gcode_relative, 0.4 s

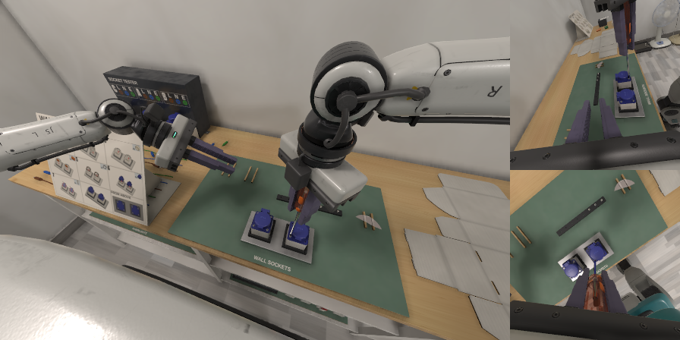R 344 -9 220, 1 -1 -100, -69 -72 1, 25. L 430 188 216, 26 -79 -55, -96 -19 -19, 20. Base. Camera 144 25 545, 64 21 -74, 31 -95 0

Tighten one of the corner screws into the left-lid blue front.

T1 G91 G1 X0.1 Y-0.5 Z3.9 A0.4 B0.3 C-0.6 S0.0
